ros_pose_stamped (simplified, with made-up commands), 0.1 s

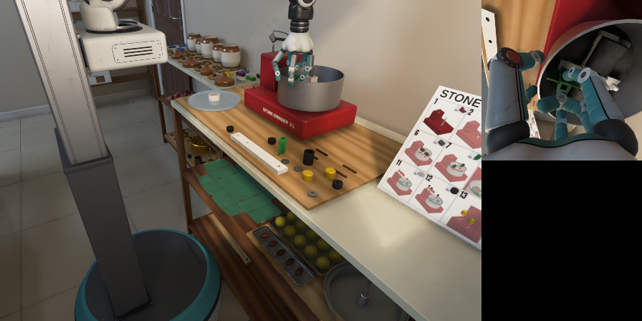R 596 -138 1038, 0 1 -100, 84 -54 0, 46, tips 0 -55 147, 15 -5 147, -12 -17 93, -11 13 147, -52 -17 147. Base. Camera -114 -933 1347, 45 72 -53, 85 -52 0
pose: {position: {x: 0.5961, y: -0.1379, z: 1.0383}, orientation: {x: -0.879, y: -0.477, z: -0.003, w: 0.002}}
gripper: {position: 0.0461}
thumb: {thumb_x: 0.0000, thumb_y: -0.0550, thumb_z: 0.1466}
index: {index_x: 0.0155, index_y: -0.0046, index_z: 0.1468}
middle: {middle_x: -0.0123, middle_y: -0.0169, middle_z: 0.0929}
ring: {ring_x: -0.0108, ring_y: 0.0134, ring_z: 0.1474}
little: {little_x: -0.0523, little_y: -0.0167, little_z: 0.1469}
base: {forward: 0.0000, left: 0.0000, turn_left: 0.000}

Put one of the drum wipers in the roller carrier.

pose: {position: {x: 0.5960, y: -0.1376, z: 1.0269}, orientation: {x: -0.877, y: -0.480, z: -0.002, w: 0.001}}
gripper: {position: 0.0309}
thumb: {thumb_x: 0.0000, thumb_y: -0.0552, thumb_z: 0.1466}
index: {index_x: 0.0092, index_y: -0.0007, index_z: 0.1432}
middle: {middle_x: -0.0122, middle_y: -0.0171, middle_z: 0.0933}
ring: {ring_x: -0.0055, ring_y: 0.0084, ring_z: 0.1437}
little: {little_x: -0.0526, little_y: -0.0167, little_z: 0.1469}
base: {forward: 0.0000, left: -0.0002, turn_left: 0.000}
